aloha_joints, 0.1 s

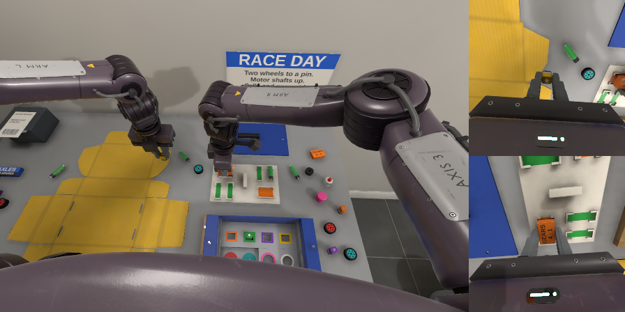R joints 87 -7 -111 69 -69 4 72, 464 82 34, 0 0 -100, -100 -8 0, 29. L joints 103 52 -124 102 -65 3 -37, 467 280 74, 0 0 -100, 8 -100 0, 19. Torso joints 723. Base. Head 7 57. Camera 126 11 640, 54 6 -84, 12 -99 0
[1.805, 0.902, -2.170, 1.774, -1.136, 0.058, -0.647, 0.17, 1.513, -0.116, -1.942, 1.196, -1.209, 0.075, 1.257, 0.27, 0.723, 0.000, 0.000, 0.000, 0.121, 0.994]

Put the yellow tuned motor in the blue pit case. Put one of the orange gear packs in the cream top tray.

[1.805, 0.902, -2.169, 1.775, -1.136, 0.058, -0.647, 0.00, 1.501, -0.119, -1.949, 1.188, -1.199, 0.067, 1.252, 0.22, 0.723, 0.000, 0.000, 0.000, 0.120, 0.994]
